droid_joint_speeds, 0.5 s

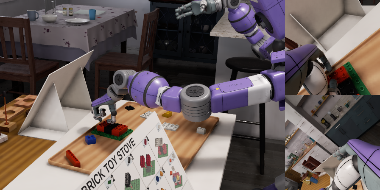R joints 76 71 3 116 -83 62 -91, 496 -248 417, 28 94 -21, 94 -31 -12, 96, tips 15 -12 123, 21 106 124, 4 106 125, -13 107 122. L joints 107 29 -68 61 61 -60 17, 722 173 36, -2 1 -100, -97 23 2, 12, tips 18 -29 106, 18 -67 108, 7 -45 62, -10 -43 56. Torso joints 324. Base. Camera 190 1570 680, 25 -91 -33, -96 -28 3

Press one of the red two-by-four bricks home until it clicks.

[0.00, 0.00, 0.00, 0.00, 0.00, 0.00, 0.00, 0.00, 0.000, 0.000, 0.000, 0.000, 0.000, 0.000, 0.000, 0.000, 0.000, 0.000, 0.000, 0.000, 0.00, 0.00, 0.00, -0.01, 0.00, 0.00, -0.01, 0.94, 0.000, -0.010, 0.000, 0.000, 0.013, 0.000, -0.002, 0.002, 0.025, 0.000, 0.007, 0.020, 0.000, 0.000, 0.000, 0.000]
